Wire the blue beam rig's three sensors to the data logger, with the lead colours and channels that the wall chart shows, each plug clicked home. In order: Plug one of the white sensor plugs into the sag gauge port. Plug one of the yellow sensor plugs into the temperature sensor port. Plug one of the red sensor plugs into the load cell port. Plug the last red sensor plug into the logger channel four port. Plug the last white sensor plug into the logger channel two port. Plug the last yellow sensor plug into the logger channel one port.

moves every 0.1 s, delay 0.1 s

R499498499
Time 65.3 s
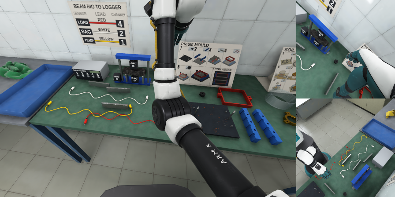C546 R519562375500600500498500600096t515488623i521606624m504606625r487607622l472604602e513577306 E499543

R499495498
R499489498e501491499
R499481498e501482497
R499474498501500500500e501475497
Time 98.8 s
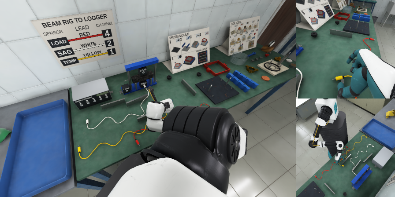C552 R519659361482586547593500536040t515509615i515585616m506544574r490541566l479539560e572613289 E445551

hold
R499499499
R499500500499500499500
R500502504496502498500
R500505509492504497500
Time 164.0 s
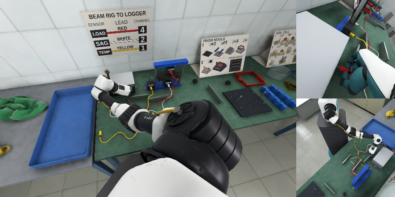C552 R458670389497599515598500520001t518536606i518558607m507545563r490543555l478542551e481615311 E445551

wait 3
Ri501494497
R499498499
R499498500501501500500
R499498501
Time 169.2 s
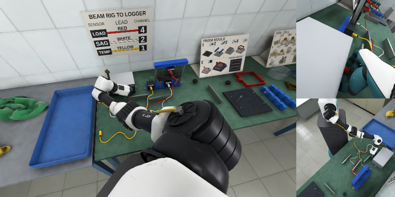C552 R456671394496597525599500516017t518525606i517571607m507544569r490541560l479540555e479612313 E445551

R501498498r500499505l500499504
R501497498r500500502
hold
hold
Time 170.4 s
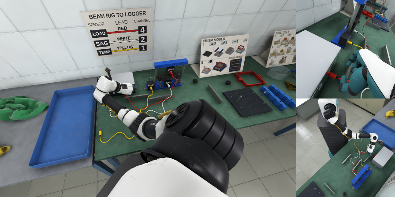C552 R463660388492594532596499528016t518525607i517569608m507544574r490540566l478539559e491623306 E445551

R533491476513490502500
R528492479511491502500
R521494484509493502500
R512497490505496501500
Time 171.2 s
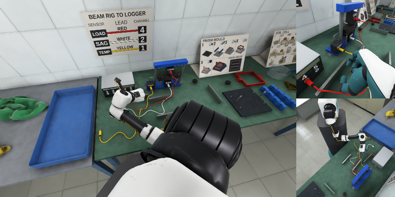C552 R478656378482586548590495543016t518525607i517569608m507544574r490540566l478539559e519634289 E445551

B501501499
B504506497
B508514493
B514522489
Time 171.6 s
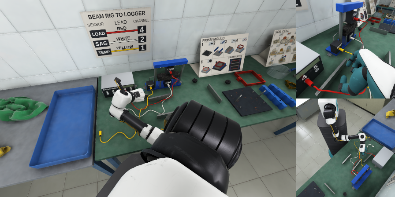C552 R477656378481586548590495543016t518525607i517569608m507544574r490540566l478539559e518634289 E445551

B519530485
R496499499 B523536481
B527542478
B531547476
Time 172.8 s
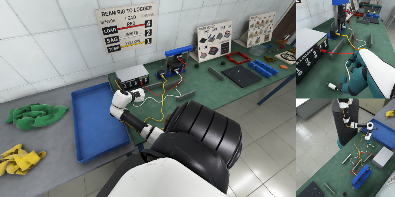C552 R478656379482586548590495543016t518525607i517569608m507544574r490540566l478539559e522634292 E445551

B528543478
B523536481
B519530484
B514523488
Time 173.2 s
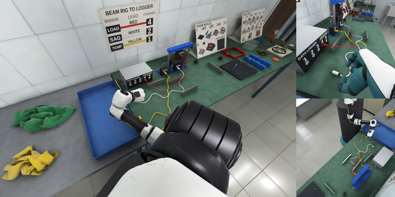C552 R479656379482586548590495543016t518525607i517569608m507544574r490540566l478539559e522634291 E445551

B509515493
B504506497
hold
hold
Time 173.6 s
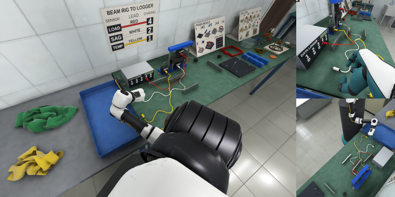C552 R479656379482586548590495543016t518525607i517569608m507544574r490540566l478539559e521634290 E445551

hold
hold
hold
hold
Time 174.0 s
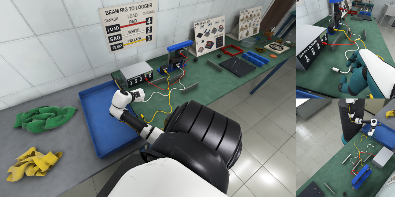C552 R478656378482586548590495543016t518525607i517569608m507544574r490540566l478539559e519634289 E445551

hold
hold
hold
R502509511499500501500
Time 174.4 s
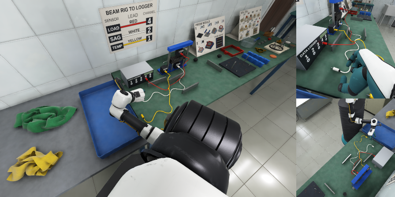C552 R478656378482586548590495543016t518525607i517569608m507544574r490540566l478539559e519634289 E445551

R504520523498500502500
R505525528498500502500
R505523525498500502500
R503513515
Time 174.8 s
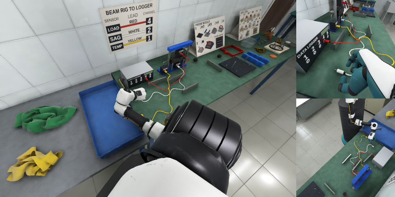C552 R480665388480586546590498543016t518525607i517569608m507544574r490540566l478539559e520632295 E445551

R501502504500500501500
hold
hold
hold
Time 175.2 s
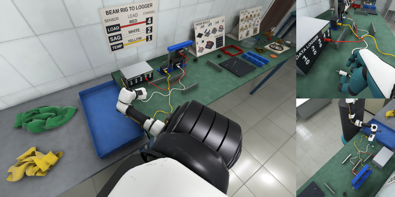C552 R480668390478586545590500543016t518525607i517569608m507544574r490540566l478539559e521632298 E445551

hold
R499499499
R498499499
hold
hold
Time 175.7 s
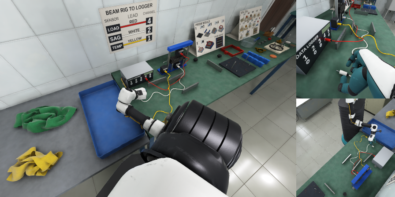C552 R480668390479586545590500543016t518525607i517569608m507544574r490540566l478539559e520632298 E445551

hold
R501502501496499498500
R503507502491499496500
R504509503489499494500
R504511504487498493500
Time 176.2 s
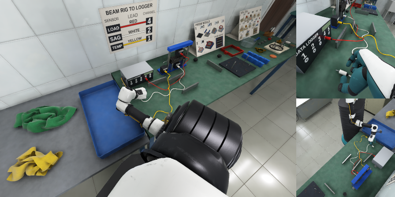C552 R480670391481590539590500544016t518525607i517569608m507544574r490540566l478539559e519631300 E445551

R503513504488498494500
R502514502491499495500
R501514501494500497500
R500512500496500498500
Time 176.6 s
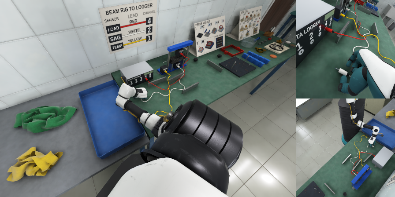C552 R482676392488597523589500546016t518525607i517569608m507544574r490540566l478539559e514629305 E445551

R500507499
hold
R500501499
Rt499500500
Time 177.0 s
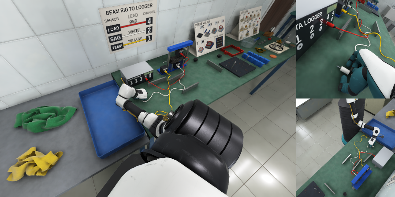C552 R482680392490598520589500546016t518525606i517569608m507544574r490540566l478539559e512628306 E445551

Rt500505500i501494500
Rt500510499i501494499
Rt501514495i502487494m500500498r500500498l501501498
Rt503522490i504481489m500500497r500500497
R500498499501500500500t503520489i504481488m500500497l501500497
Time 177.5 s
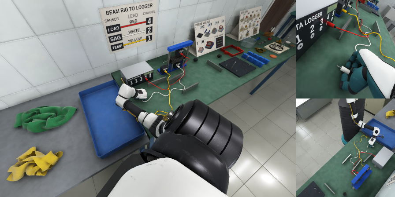C552 R482680392490598519589500546004t518533605i518561606m507544573r490540565l479539559e512628306 E445551

R500489499503500501500t502516492i503485492m500500497r500500497l500500498
R501480500505499502500t501512495i502488495m500500497r500500497l500500498
R501475503507499504500t500507497i501491497m500500497l500500498
R502475504508499505500t500504498i501493497m500500497r500500497l501501498
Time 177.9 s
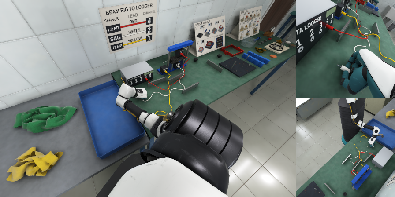C552 R482676392488597523589500546000t518538604i519559605m507544569r490540561l479540556e515628305 E445551

R502479508510498505500m500500497l500501498
R503486512512498506500t501509496i502490495m500500497r500501497l500501498
R504492517513498507500
R505496519513498507500t501509496i502491496m500501497l500501498
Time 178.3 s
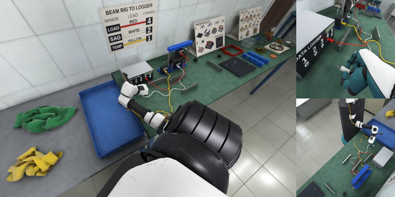C552 R483668397480591537588500548000t518536604i519559606m507544565r490541559l479541553e522629305 E445551

R504498516512498507500t501510496i502490496r499501498
R503498511509499506500t501511495i502488494
R502499505505499503500t501510495i501489494l500501499
R500498501t501507497i501492496r500502499
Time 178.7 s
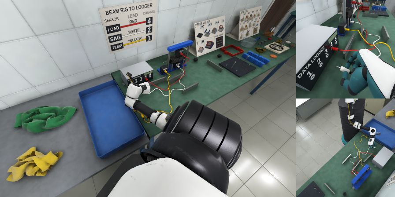C552 R484667405470581551586500550000t518537605i519558607m507545563r490542556l478542551e527628305 E445551

Rt501506497i501493496
hold
R499499500499500499500t501505498i501494497
R497500503496501497500
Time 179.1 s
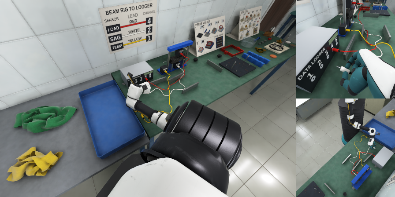C552 R485667405469580552586500551000t518536605i518558607m507545563r490543555l478542551e528628305 E445551

R495501506492501495500
R493503509488501493500
R491504512485502491500
R491503513485502491500l500499500
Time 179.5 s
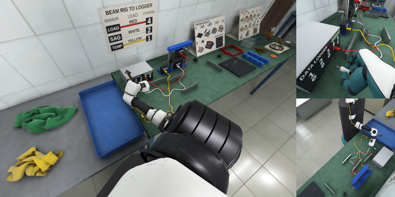C552 R483668408476587543587500550001t518536606i518558607m507545563r490543555l478542551e520626309 E445551

R491502512486501492500t501508496i502492495
R492501511489500494500t501509496i502491495
R493500510494500496500t501511495i502490494
R496499506497500498500t501510496
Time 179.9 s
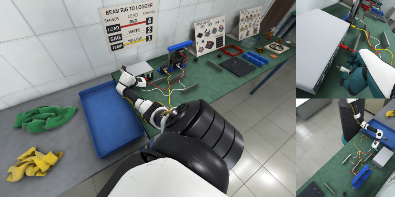C552 R480671413487596524588500548000t518536605i519558607m507545563r490544555l478542551e504619318 E445551

Rt501505498i501494497
R500497499
hold
hold
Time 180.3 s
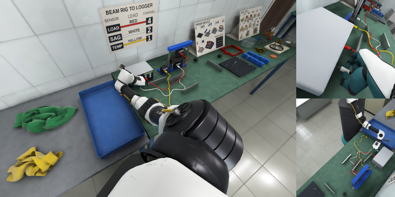C552 R479671415489597521587500548001t518536606i519558607m507545563r490544555l478542551e500616321 E445551

hold
R500497499501499501500
R500497500501498501500
R500497500500498500500
R499498501500498500500
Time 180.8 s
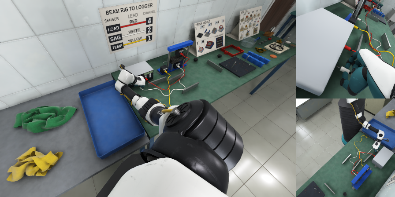C552 R479671415488597521587500550001t518536606i519558607m507545563r490544555l478542551e501616320 E445551

R498498502
R498497503
R497497503
R498498502t501506497
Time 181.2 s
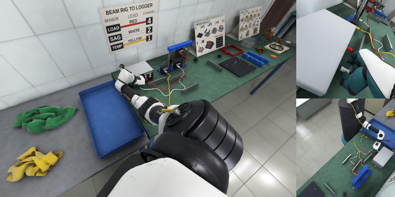C552 R478671416487597521586500551001t518536606i519558607m507545563r490544555l478542551e500615321 E445551

hold
Rt501507496i501492495
Rt501509496i501491495
Rt502513493i502488492r500500501
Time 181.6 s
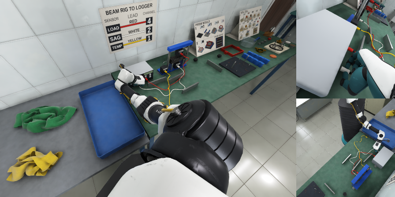C552 R477671417487597521586500551001t518536605i519558607m507545563r490544555l478542551e498614322 E445551

R498497501t503520488i504482487m500500501r500499501l501500501
R497497502500501500500t504522486i505479485
R495497503501502500500t504522486i504478484l501500500
R495498504
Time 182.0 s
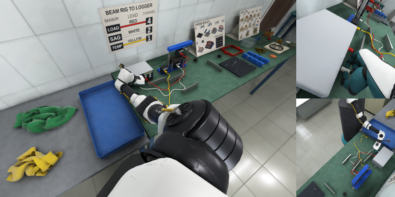C552 R477671418487597521586500550000t517537605i519558607m507545563r490543556l478542551e497614323 E445551

R496498504500501500500m500500499r500501499
R495496504500501501500
R494496505501502501500
R494497506
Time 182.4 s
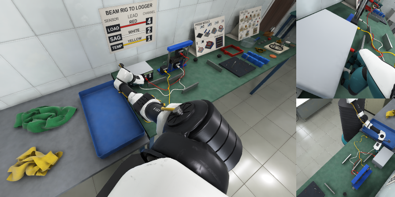C552 R476671419488597521588500548000t517538605i518558607m507545563r490543556l478541551e494611324 E445551

R494497505
R495497503500500500500
hold
hold
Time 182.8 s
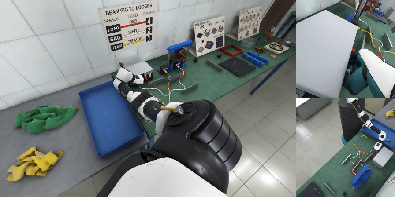C552 R476671420488597522588500547000t516538605i518558607m507545562r490543556l478541551e492609325 E445551

R497497500500499500500
R499497498500498500500
R501498497500498500500
R502498496500498500500
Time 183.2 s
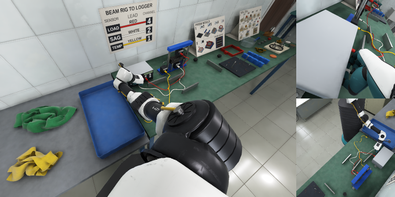C552 R476671419488597522588500548000t517538605i518558607m507545562r490543556l478541551e493610324 E445551

hold
R501498496t504520488i505480485
Rt504522486i505478483
hold
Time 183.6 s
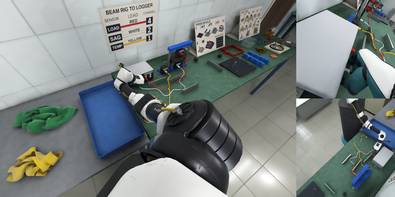C552 R476671418488597521587500549000t518537605i518558607m507545562r490543556l478541551e496612323 E445551

Rt503517490i504482488
R500498498t501506497i501493497
R500498499t500499500i500501500
R500498499t500496501i500503500
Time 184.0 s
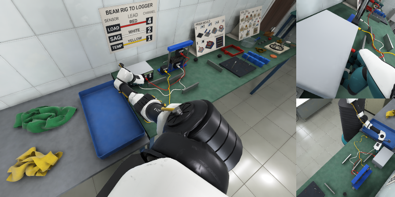C552 R476671419488597521587500549000t518537605i518558607m507545562r490543556l478541551e495612323 E445551

Rt500495501i499505499
Rt499490500i498509500m500499505r500498503l500500503
Rt499491500i499509500m500499506r500496505l500499503
Rt499494500i499505500m499500507r500499505l501498506
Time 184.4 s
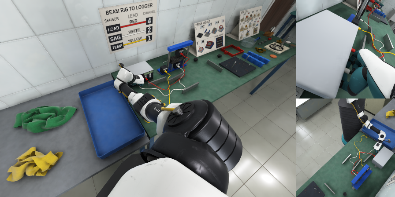C552 R476671419488597521587500549011t518529606i517566607m507544565r490542557l478541552e495611324 E445551

Ri500501500m499500506r500499503l500499504
Rm500500505r500500502l500500503
Rm500499504r500500502l500500502
R501497498m500500502r500500502
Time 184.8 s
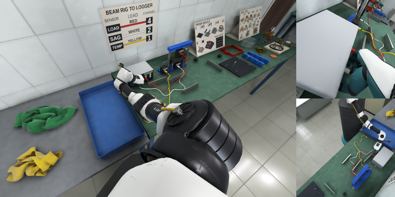C552 R476671419488597521587500549016t517525606i517569607m506544573r490540562l478540557e495611324 E445551

R501496498r500500502
Rr500500502l500500501
Rr500500502
Rr500500502
Rl501499501
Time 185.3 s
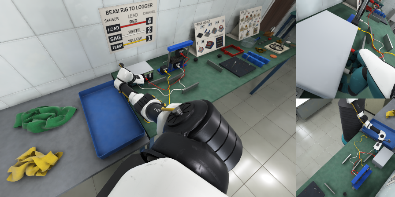C552 R476671419488597521587500549016t517525606i517569607m506544574r490541565l478540559e495612323 E445551

R502493497501500500500
R505484494502499500500
R509481487505499502500
R512484480508500504500
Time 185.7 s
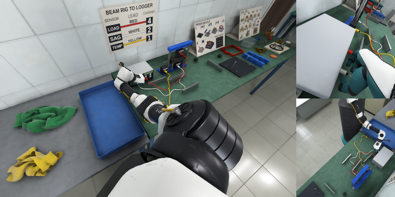C552 R478667417487596524587499550016t517525606i517569607m506544574r490540566l479539560e499614322 E445551

R515488474511500504500t499493500i499506500
R516489466512500504500t498486508i498516511
R516492458511500504500t498482515i498521518
R514495454507500503500t499482516
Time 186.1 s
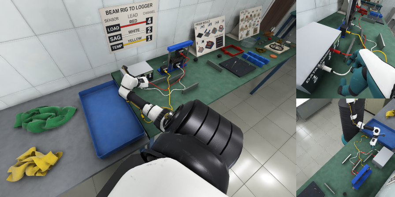C552 R484662405481590539587497549031t516516611i515580615m506544574r490540566l479539560e518624312 E445551

R511497453503501502500t500489510
R509498452499501501500t501494504i500503501
R508499452497501500500i500502500
R507500452496502499500t501498500
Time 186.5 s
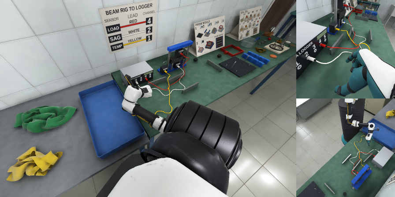C552 R489661385480588542587497549052t516502624i515593625m506544574r490540566l479539560e532630299 E445551

R506500453496502499500t499499500
R505500453495502499500
R505500455495502499500
R505500461496501499500
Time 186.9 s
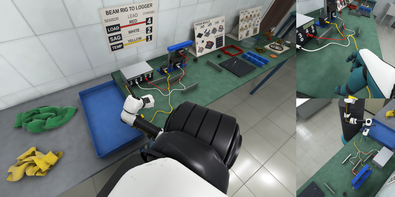C552 R492661365482591537589499546053t515500624i515593625m506544574r490540566l479539560e536633285 E445551

R504500470497501499500
R501500483
R499500495
hold
